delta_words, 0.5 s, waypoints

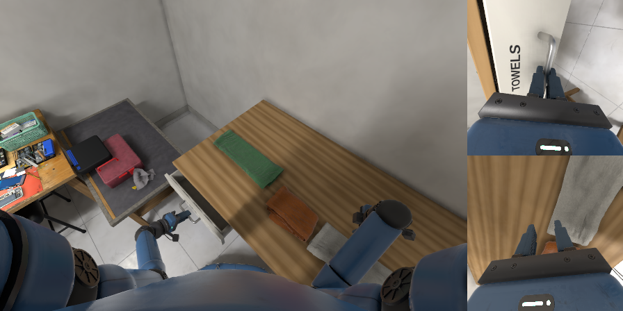R 459 720 193, 16 98 12, -33 17 -93, 38. L -238 957 312, 60 56 57, -40 83 -39, 12. Base. Head 3 54. Camera 1652, 0 81 58, 100 0 0

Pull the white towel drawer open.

R left 1 up 1 near 1 tipaway 0 L left 97 near 96 tipaway 0 close 12 B500500500 E500500
